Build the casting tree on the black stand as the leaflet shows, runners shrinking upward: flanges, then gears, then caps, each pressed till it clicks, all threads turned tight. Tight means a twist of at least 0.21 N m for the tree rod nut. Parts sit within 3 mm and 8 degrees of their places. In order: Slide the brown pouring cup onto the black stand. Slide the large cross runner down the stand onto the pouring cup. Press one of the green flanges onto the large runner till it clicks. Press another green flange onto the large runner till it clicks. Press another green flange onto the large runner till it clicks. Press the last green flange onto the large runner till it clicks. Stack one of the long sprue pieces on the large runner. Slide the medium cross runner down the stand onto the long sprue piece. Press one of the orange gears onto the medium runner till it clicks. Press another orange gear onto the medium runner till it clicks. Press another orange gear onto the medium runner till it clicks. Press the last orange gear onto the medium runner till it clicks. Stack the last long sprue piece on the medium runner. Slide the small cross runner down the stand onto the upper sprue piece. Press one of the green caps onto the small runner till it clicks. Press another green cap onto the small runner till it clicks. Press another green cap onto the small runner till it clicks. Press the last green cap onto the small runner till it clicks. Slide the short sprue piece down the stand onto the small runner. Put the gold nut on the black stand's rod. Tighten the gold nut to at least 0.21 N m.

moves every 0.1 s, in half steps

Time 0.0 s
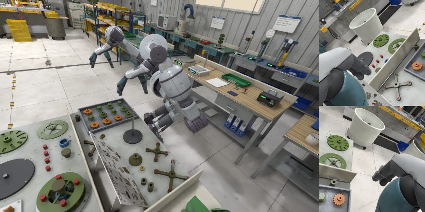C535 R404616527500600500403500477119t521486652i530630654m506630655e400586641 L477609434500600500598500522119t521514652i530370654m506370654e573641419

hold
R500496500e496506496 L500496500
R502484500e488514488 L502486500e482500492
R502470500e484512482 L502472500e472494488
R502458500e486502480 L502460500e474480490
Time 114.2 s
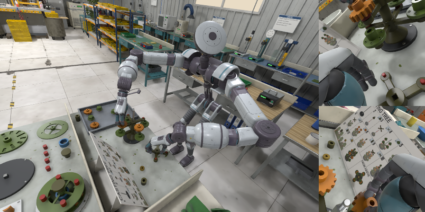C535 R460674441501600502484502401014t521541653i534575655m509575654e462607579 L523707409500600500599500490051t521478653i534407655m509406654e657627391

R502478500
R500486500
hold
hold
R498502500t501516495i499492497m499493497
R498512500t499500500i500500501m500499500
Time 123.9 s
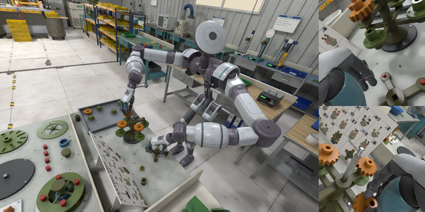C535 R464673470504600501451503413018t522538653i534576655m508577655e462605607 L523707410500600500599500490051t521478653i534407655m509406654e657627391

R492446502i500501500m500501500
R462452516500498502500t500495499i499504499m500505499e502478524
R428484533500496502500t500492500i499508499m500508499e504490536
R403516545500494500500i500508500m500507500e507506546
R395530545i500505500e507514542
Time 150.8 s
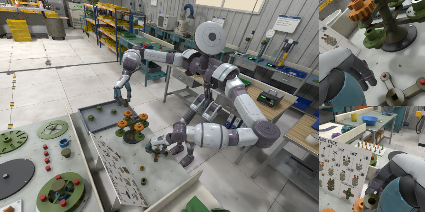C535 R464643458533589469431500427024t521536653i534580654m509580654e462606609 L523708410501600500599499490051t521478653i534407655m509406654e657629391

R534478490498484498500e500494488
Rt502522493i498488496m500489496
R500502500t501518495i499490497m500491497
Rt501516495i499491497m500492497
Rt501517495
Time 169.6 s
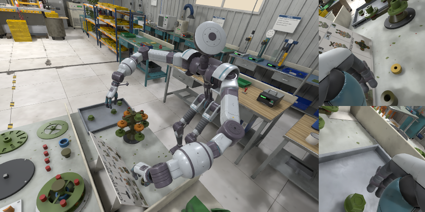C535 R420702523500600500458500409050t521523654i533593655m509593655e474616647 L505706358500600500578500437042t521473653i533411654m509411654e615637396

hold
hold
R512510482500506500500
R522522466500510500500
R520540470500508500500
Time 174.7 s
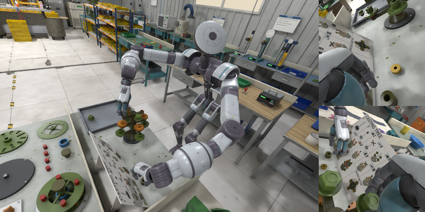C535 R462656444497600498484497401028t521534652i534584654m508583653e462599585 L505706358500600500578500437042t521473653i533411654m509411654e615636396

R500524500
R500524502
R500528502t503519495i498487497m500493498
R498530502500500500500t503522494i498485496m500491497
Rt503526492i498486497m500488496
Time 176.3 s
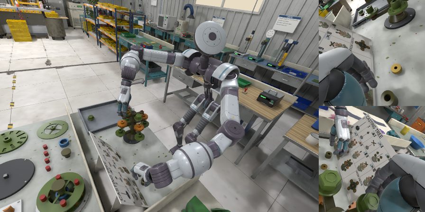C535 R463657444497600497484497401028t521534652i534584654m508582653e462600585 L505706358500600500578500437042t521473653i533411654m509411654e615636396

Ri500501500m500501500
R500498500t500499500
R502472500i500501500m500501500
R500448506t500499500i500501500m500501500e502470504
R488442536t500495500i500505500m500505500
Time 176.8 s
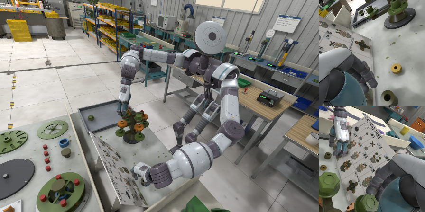C535 R462653444497600497484497401032t521532653i534586655m508584653e462598585 L504706358500600500578500437042t521473653i533411654m509411654e615636396

R475458572t500490500i500509500m500509500
R465488600i500507500m501508501
R461506606500498498500t500495500i500503500e503508604
R461526606
R465536602502498498500
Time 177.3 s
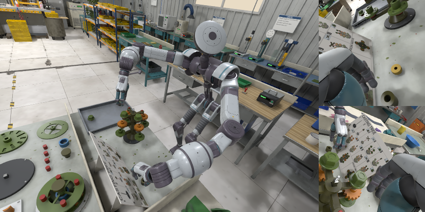C535 R455649466497600497484496401050t521523653i534593655m509593654e463597608 L504705358500600500578500437042t521473653i533411654m509411654e615636396

R469552600504498498500
R469554596502496498500e515528586
R471562594e519526584
R471564592502498498500e521526578
R471562590502498498500e525522578
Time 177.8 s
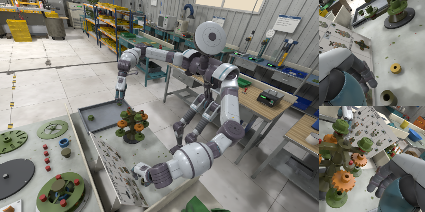C535 R447663490498600498487497401050t521523653i534593655m509593654e467605630 L504705358500600500578500437042t521473653i533411654m509411654e616636396

R473570594e527526576
R471564592502496498500e529526574
R471562592e529524566
R467560592e531516566
R467560594
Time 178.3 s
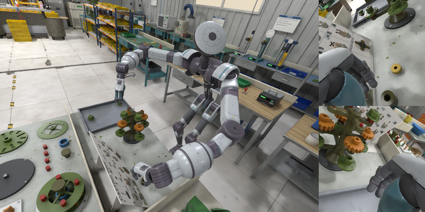C535 R440679514499600499489499401050t521523653i534593655m509593654e474611648 L505706358500600500578500437042t521473653i533411654m509411654e615637396

R467558596502498498500
R465556596
R463554596
R463554596502498500500e531506546
R463552596e531502544
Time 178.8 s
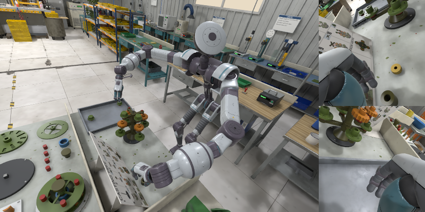C535 R432693538500600500490500400050t521523653i534593655m509593654e482614662 L505706358500600500578500437042t521473653i533411654m509411654e616637396

R463548592e526504536
R469542580e522504530
R477532560
R486518534
hold
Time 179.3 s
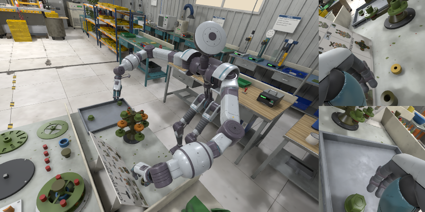C535 R425702556500600500491500400050t521523653i534593655m509593654e487615668 L505706358500600500578500437042t521473653i533411654m509411654e615637396

hold
hold
hold
R518510486500498500500
R532522474500496500500
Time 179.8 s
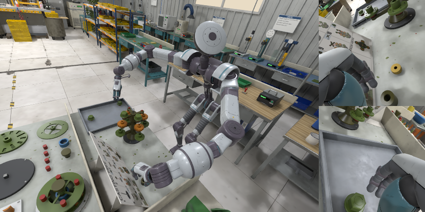C535 R425702555500600500491500400050t521523653i534593655m509593654e487615668 L505706358500600500578500437042t521473653i533411654m509411654e615637396

R530540476
R512548488
R502546498
R498536502
R498518502
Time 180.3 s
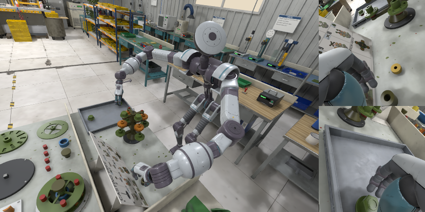C535 R429713552500600500493500400050t521523653i534593655m509593654e485618666 L505706358500600500578500437042t521473653i533411654m509411654e615637396

hold
hold
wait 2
Rt501503501i500497500m500497500
Rt501506501i500493500m500493500
Rt500510500i500490500m500490500
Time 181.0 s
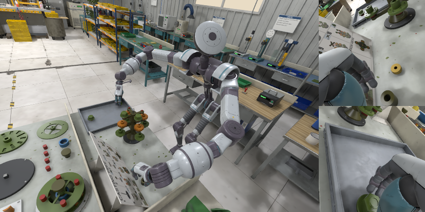C535 R429713552500600500493500400045t521525653i534590655m509590654e485619666 L505706358500600500578500437042t521473653i533411654m509411654e615637396

Rt500511500i500489500m500489500
Rt500501500i500499500m500500499
R500496500t501510498i499498499m500496498
R502472498t502522493i499494497m499490495
R502440492t503530490i498488496m499485494
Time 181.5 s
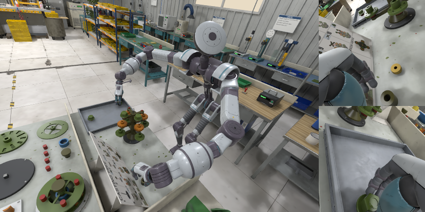C535 R429712552500600500493500400033t522532653i533583654m509587655e486618666 L505706358500600500578500437042t521473653i533411654m509411654e615637396

R512416472500504500500t502527491m499484494e500472504
R523412448500508498500t502528491i498485496m499481493
R531418424500512498500
R535430412500514500500
R537438406500514500500
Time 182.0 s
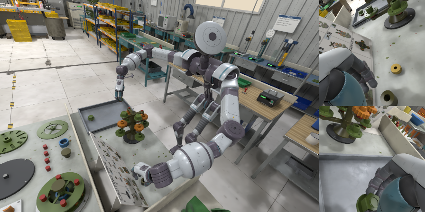C535 R435692538500600500485500401032t522533653i533583654m508587655e483613663 L505706358500600500578500437042t521473653i533411654m509411654e615637396

R539438404500514500500
R539438404500514500500e465484446
R539436404500516500500e465478444
R539436404500516500500
R539436406500514500500
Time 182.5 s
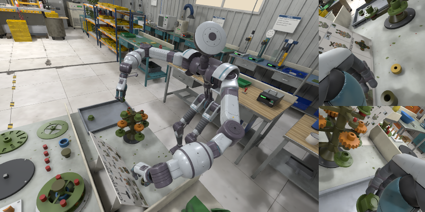C535 R444676514500600500472500404032t522533653i533583654m508587655e475609650 L505706358500600500578500437042t521473653i533411654m509411654e615637396

R539438406498514500500
R539438406498514500500t501528491e467476422
R541438403500516500500e467470412
R539436404500516502500e469470406
R539438406500514502500e473472404
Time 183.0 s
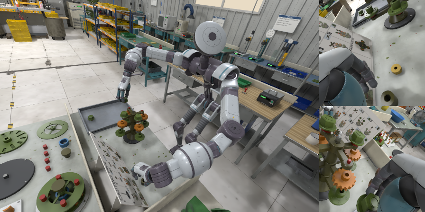C535 R454661490501600500459500409032t521533653i533583654m508587655e467604629 L504705358500600500578500437042t521473653i533411654m509411654e615637396

R537440410500514500500e479466408
R533446422498512500500
R525458440498510500500
R514484468
hold
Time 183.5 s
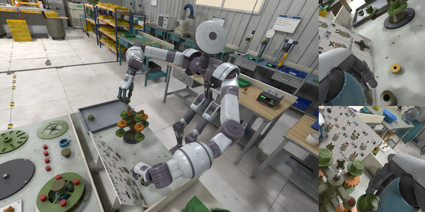C535 R461649473501600500451500413032t521533653i533583654m508587655e463598611 L505706358500600500578500437042t521473653i533411654m509411654e615636396

hold
hold
hold
hold
R514506486502500502500
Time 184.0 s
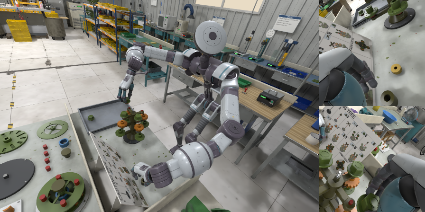C535 R461649473500600499451500413032t521533653i533583654m508587655e463598611 L505706358500600500578500437042t521473653i533411654m509411654e615636396

R526512472502500504500
R532518466504500506500
R526522470t501527492m500481493
R516522484502500504500e498500478
R506522496e500502490
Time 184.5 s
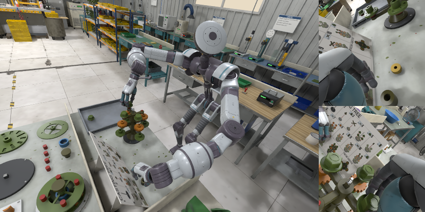C535 R467654466497600502451500413032t521533653i533583654m509587655e462598603 L505706358500600500578500437042t521473653i533411654m509411654e615636396

R500520502e500504500
R500518502
R500516502
hold
hold
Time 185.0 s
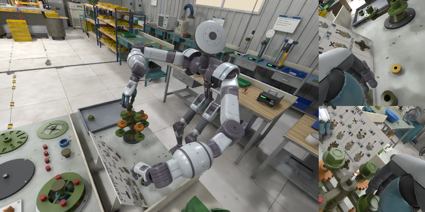C535 R467657467496600502451500413032t520533653i533583654m509587655e462599603 L505706358500600500578500437042t521473653i533411654m509411654e615636396

hold
hold
R500510500
R500518500
R500524500
R500528500
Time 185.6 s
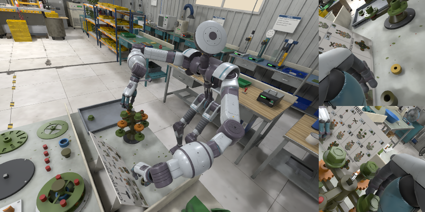C535 R467658467496600501451499413032t520533653i533583654m509587655e462600603 L505705358500600500578500437042t521473653i533411654m509411654e615636396

R500528502t505529490m499482493
R500526500
R500514500
R500502498
R498488498
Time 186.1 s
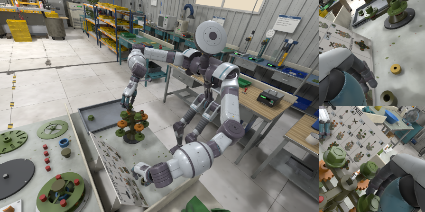C535 R467658467496600501451499413032t520533652i533583654m509587655e462601604 L505706358500600500578500437042t521473653i533411654m509411654e615636396

R498478496
R498480498
hold
hold
R498500500t503522494i499490497m500486495e500492498
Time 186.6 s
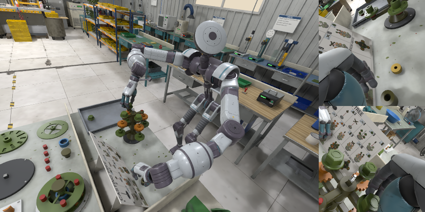C535 R467656467497600502452500412031t520533652i533583654m509587655e462600603 L505706358500600500578500437042t521473653i533411654m509411654e615636396

R498508500t501507498i500496499m500495498
Rt500499500i500501500m500501500
R500496500
R500474500t500499500i500502500m500502500
R494452502
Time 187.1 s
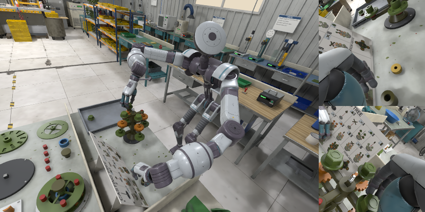C535 R466654467497600502451500413035t520531652i534585654m509589655e462599603 L504706358500600500578500437042t521473653i533411654m509411654e615637396

R468462510500502500500t500497500i500503500m500504500
R438494521500506498500t501493500i500507500m500506500e502498524
R416530529500508498500t501492500i500507500e502512532
R408548529498508498500t501494501m500502499
R410562529498508498500t501497501i500502500
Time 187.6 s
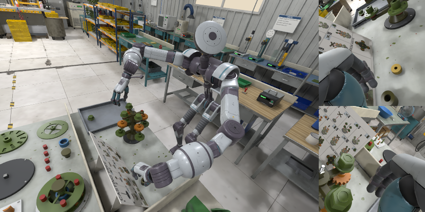C535 R449657472498600501447500415050t520523653i534592654m509594655e463599608 L504706358500600500578500437042t521473653i533411654m509411654e615636396

R410562529500508500500
R412558529500508500500i500501500
R410558529498508500500e502524520
R410560531498508500500e502522516
R410558529498506502500e502522512
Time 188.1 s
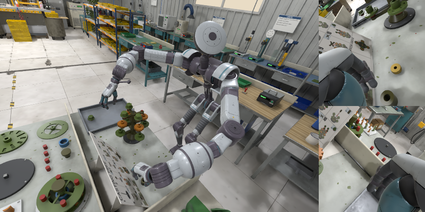C535 R427672480499600501441500419050t521523653i534593654m509594654e463607613 L505706358500600500578500437042t521473653i533411654m509411654e615637396

R410558529498506500500e500526502
R410562529500508500500e500528498
R410560529500508500500e500528496
R412558529498508502500e500526494
R410558529498508502500e500526490
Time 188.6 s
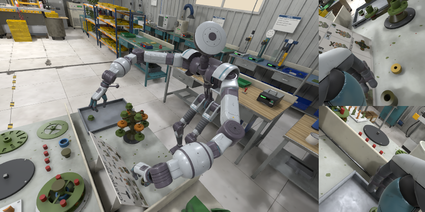C535 R405687487500600501437500423050t521523653i534593654m509594654e463613612 L505706358500600500578500437042t521473653i533411654m509411654e616637396

R410560529498508500500e500528482
R412558527498508500500
R414556527498508500500
R428548523500506502500
R446536517500504502500
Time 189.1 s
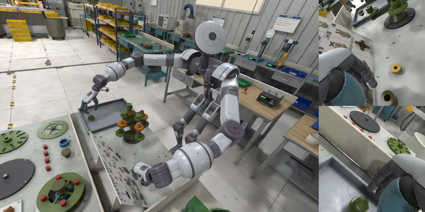C535 R384701493501600500432501427050t521523653i534593654m509594654e463621606 L504706358500600500578500437042t521473653i533411654m509411654e615636396

R470520508
R490508504500502502500
hold
hold
hold
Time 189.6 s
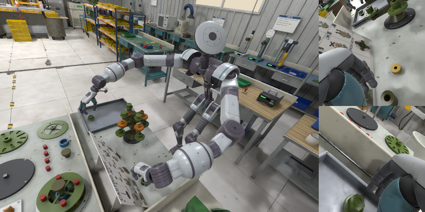C535 R382702494500600500431500427050t521523653i534593654m509594654e463623605 L505706358500600500578500437042t521473653i533411654m509411654e615636396

R508508480500502500500
R514520464500504500500
R514540468500504500500e500512472
R506550488e500516482
R502548500e502518490
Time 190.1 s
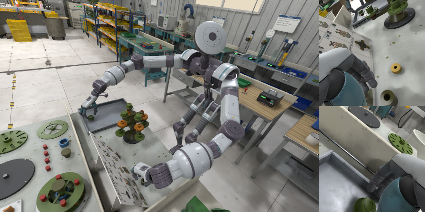C535 R384710489500600500430500429050t521523653i534593654m509594654e463625600 L505706358500600500578500437042t521473653i533411654m509411654e615637396

R500536500e502516492
R498518500
R500508500
hold
hold
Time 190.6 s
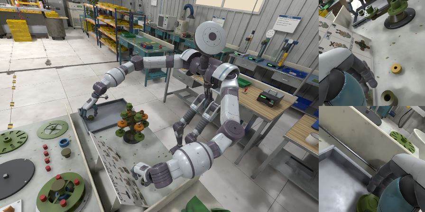C535 R384714489500600500430500429050t521523653i534593654m509594654e463627599 L505706358500600500578500437042t521473653i533411654m509411654e615637396

hold
Rt500504500i500497500m500497500
R500498500t500507500i500494500m500493500
Rt500510500i500491500m500490500
R500500500t500511500i500489500m500489500
Rt500510500i500489500m500490500
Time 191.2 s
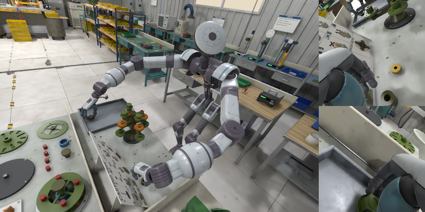C535 R384713489500600500430500429033t521531654i534584655m509584655e463627599 L505706358500600500578500437042t521473653i533411654m509411654e615637396

R500498500t501506498i499499499m500498498
R502474500t502518494i498495497m500494496
R508446500t503530489i498490496m499489494
R526418502i499487496m499487495
R552414501500498500500t503528491i499485496m499485495e499454546
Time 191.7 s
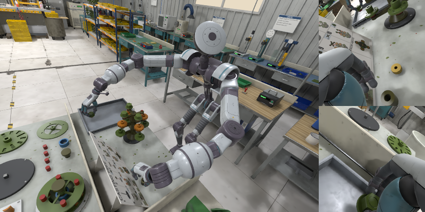C535 R387702490500600500430500429030t522534652i534585654m509585654e463623603 L504706358500600500578500437042t521473653i533411654m509411654e615637396

R578422501t502527492e501454554
R594434501500496498500e503460554
R600444501
R600444501500496498500
R602446501502496498500
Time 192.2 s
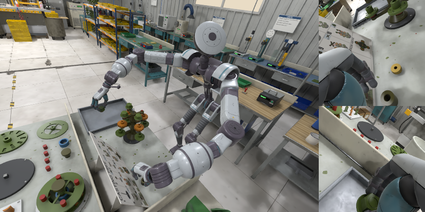C535 R410686490499600499431499427030t522534653i534584654m509584654e464614616 L505706358500600500578500437042t521473653i533411654m509411654e615637396

R602444501502496498500e506472534
R602444499e506470530
R602444499500496498500e504472522
R602446501
R602446501502496498500
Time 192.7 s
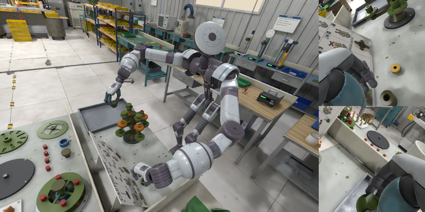C535 R435672490499600499433499426030t522534653i534584654m509584654e465608624 L505706358500600500578500437042t521473653i533411654m509411654e616637396

R600442499502496498500
R602444501502496498500e502474506
R602444501502496498500e502470502
R602444499502496498500e500472498
R600444491502494498500e498470484
